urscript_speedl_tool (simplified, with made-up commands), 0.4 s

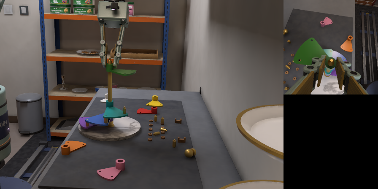R -117 221 1216, -2 86 -50, -100 0 4, 27. Base. Camera 1293, 1 28 96, 100 -3 0

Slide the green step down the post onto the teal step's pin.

speedl(in_tool([-0.096, 0.000, 0.160, -0.01, -0.01, -0.02]), a=5)
rq_move(255)
set_base([0.000, 0.000, 0.000])
